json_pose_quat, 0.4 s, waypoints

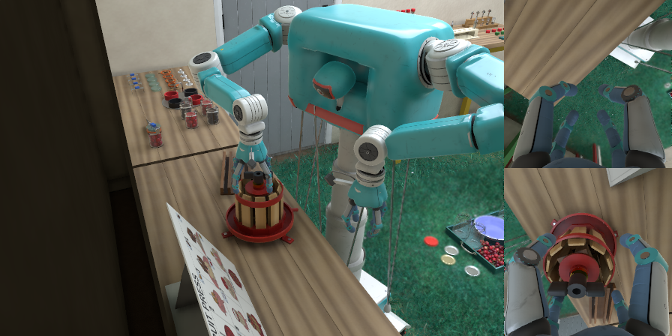R 398 -32 1016, 0 0 -100, 12 -99 0, 112, tips 0 -63 123, 62 0 123, 0 62 123, -61 0 124. L 324 291 1019, 1 0 -100, -31 -95 -1, 44, tips 0 29 123, 28 0 123, 0 -29 123, -28 0 123. Base. Camera 986 734 1664, -51 -67 -53, -78 62 -3
{"right": {"position": [0.398, -0.032, 1.016], "rotation": [0.002, 0.998, 0.061, 0.000], "gripper": 0.112, "thumb": [0.000, -0.063, 0.123], "index": [0.062, 0.000, 0.123], "middle": [0.000, 0.062, 0.123], "ring": [-0.061, 0.000, 0.124]}, "left": {"position": [0.324, 0.291, 1.019], "rotation": [0.002, -0.987, 0.158, -0.005], "gripper": 0.044, "thumb": [0.000, 0.029, 0.123], "index": [0.028, 0.000, 0.123], "middle": [0.000, -0.029, 0.123], "ring": [-0.028, 0.000, 0.123]}, "base": [0.000, 0.000, 0.000]}

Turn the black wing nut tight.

{"right": {"position": [0.450, -0.009, 1.015], "rotation": [0.002, 0.986, 0.166, -0.001], "thumb": [0.000, -0.062, 0.124], "middle": [0.000, 0.063, 0.123], "ring": [-0.063, 0.000, 0.123]}, "left": {"position": [0.324, 0.292, 1.019]}}
